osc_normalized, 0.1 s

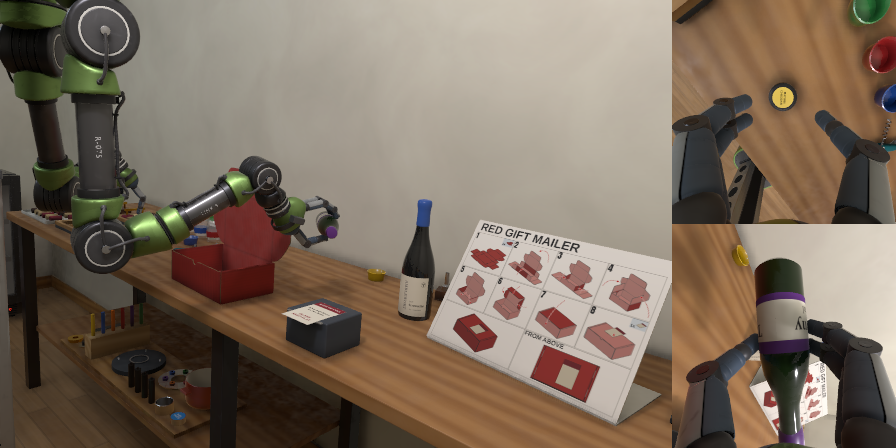R 589 -292 220, 96 -8 -26, 25 -14 96, 45, tips 0 -32 145, 12 31 147, -12 29 146. L 428 576 124, 10 18 -98, 87 -50 0, 69, tips 0 44 146, 12 -42 147, -12 -43 147. Base. Camera -256 -1222 463, 67 72 -19, 74 -67 7

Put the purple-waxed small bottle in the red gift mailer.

[-0.095, -0.008, 0.055, -0.187, 0.006, 0.082, 0.53, 0.000, 0.000, 0.000, 0.000, 0.000, 0.000, 0.000, 0.000, 0.000, 0.000, 0.000, 0.000, 0.000, 0.000, 0.000, -0.11, 0.000, 0.000, 0.000, 0.000, 0.000, 0.000, 0.000, 0.000, 0.000, 0.000, 0.000, 0.000]
